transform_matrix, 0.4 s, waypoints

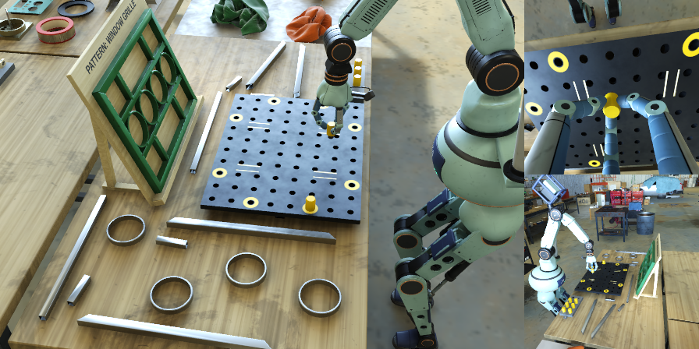R 367 55 110, 0 -1 -100, 61 79 -1, 18, tips 0 -16 144, 14 8 145, -15 8 145. Base. Camera 378 1374 1098, 10 -74 -67, -99 -13 -1
matrix: -0.791 0.612 0.002 0.367 0.612 0.790 -0.010 0.055 -0.008 -0.006 -1.000 0.110; gripper: 0.018; thumb: 0.000 -0.016 0.144; index: 0.014 0.008 0.145; middle: -0.015 0.008 0.145
base: 0.000 0.000 0.000

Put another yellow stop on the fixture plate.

matrix: -0.791 0.612 0.002 0.323 0.612 0.791 0.000 0.165 -0.002 0.001 -1.000 0.109; gripper: 0.024; thumb: 0.000 0.011 0.126; index: -0.021 -0.011 0.115; middle: 0.021 -0.012 0.114
